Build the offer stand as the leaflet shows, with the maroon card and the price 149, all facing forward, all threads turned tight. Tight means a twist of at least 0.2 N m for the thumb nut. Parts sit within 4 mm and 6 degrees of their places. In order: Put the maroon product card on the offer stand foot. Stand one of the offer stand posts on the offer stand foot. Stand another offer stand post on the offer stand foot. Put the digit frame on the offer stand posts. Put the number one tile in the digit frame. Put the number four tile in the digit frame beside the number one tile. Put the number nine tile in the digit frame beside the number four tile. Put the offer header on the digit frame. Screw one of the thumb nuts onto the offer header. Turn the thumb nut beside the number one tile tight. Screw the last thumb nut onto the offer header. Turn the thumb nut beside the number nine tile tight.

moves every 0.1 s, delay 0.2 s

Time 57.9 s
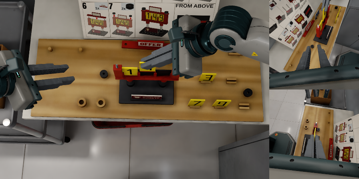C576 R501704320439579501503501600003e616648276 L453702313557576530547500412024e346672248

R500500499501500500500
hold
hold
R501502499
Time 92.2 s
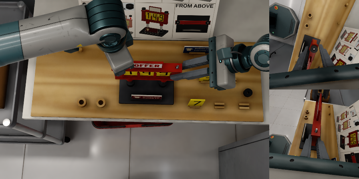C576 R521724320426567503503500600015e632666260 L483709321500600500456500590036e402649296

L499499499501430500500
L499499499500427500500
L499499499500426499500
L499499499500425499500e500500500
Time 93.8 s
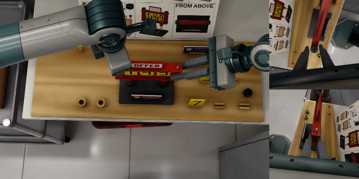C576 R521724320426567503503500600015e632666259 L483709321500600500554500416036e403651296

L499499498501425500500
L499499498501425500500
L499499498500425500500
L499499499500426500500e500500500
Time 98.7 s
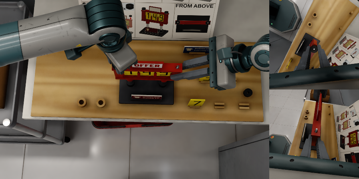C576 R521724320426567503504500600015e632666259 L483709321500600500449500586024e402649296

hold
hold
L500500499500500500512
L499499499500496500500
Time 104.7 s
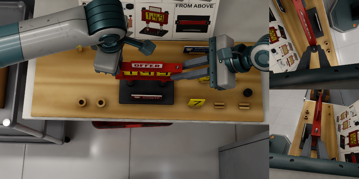C576 R521724320426567503504500600015e632666259 L483709321500600500469500405023e402650296

L499500498500572500500
L499500498500573500500e503497501
L500500499500573500500
L500500499500573500500
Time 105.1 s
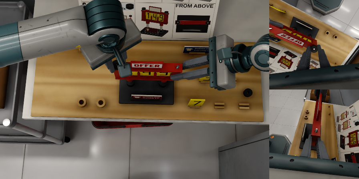C576 R521724320426567503503500600015e632666259 L483709321500600500406500465023e402650296

L500500499500572501500
L499500498500572501500
L499500498500572501500
L499500498500569500500
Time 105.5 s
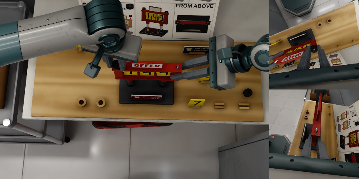C576 R521724320426567503504500600015e632666259 L483709321500600500410500544023e402649296

L499500499500550500500
L499500499500529501500
hold
hold
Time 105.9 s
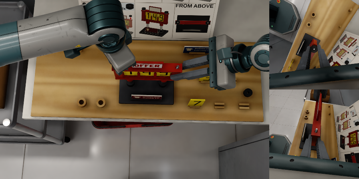C576 R521724320426567503503500600015e632666259 L483709321500600500451500587023e402648296

hold
hold
L499500499500499500513
L499499499500496500500
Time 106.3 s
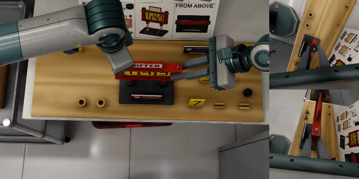C576 R521724320426567503503500600015e632666259 L483709321500600500455500589023e402648296

L499499499500478500500
L499498499500457500500
L499498498500441500500
L499499498500433500500
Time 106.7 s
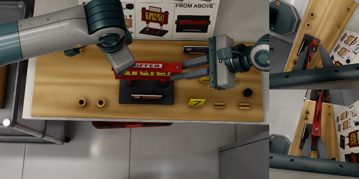C576 R521724320426567503503500600015e632666259 L483709321500600500444500583036e402648296

L499499499500431500500
L499499499500430500500e503500501
L499499499500429500500
L499499499500429500500
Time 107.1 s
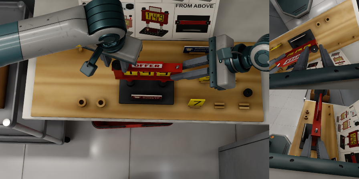C576 R521724320426567503503500600015e632666259 L483709321500600500401500516036e402649296

L499499499500429500500
L499499499500429500500
L499500499500430500500
L499500498500430500500
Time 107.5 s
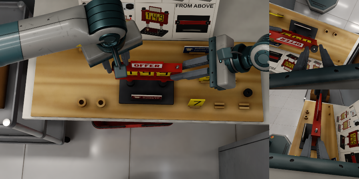C576 R521724320426567503503500600015e632666259 L483709321500600500414500449036e402649296

L499499498500430500500
L499499499501429500500
L499499499501429500500
L499499499501429500500
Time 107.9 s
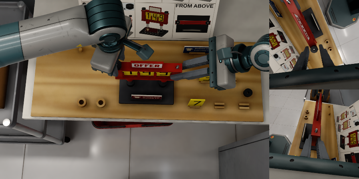C576 R521724320426567503503500600015e632666259 L483709321500600500484500401036e402650296

L499499499500429500500e500500500
L499499499500430500500
L499499499500430500500
L499499499501430500500
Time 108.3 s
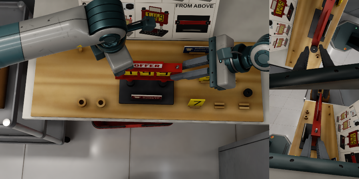C576 R521724320426567503503500600015e632666259 L483709321500600500559500419036e402650296

L499499499501429500500
L499499498500429500500
L499499498500429500500
L499499498500429500500
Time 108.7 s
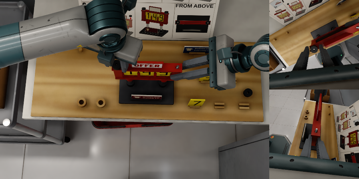C576 R521724320426567503503500600015e632666259 L483709321500600500599500484036e402651296

L499499499500429500500
L500500499500430500500
L500500499500430500500
L499499499501433500500
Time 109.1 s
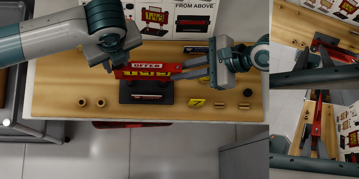C576 R521724320426567503503500600015e632666259 L483709321500600500586500550036e403652296

L499499499501451500500
L499499499500472500500
hold
L499499499500496500464
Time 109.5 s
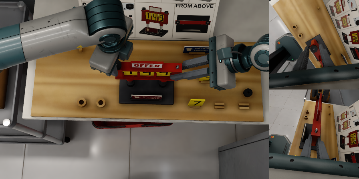C576 R521724320426567503503500600015e632666259 L483709321500600500537500593036e403653296

hold
hold
hold
L499499499500504500500
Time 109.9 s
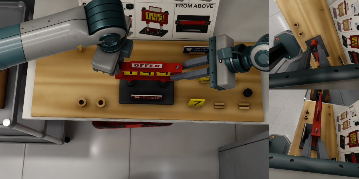C576 R521724320426567503504500600015e632666259 L483709321500600500531500595023e403653296

L499499499500522500500
L499499499500543500500
L499499498500559500500
L499500498500566500500
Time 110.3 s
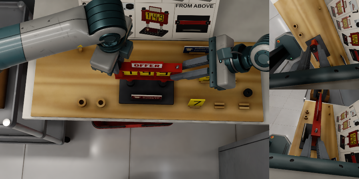C576 R521724320426567503504500600015e632666259 L483709321500600500549500587023e403653296

L499500498500569500500
L499500499500570500500
L499500499500570500500
L499500499500571500500
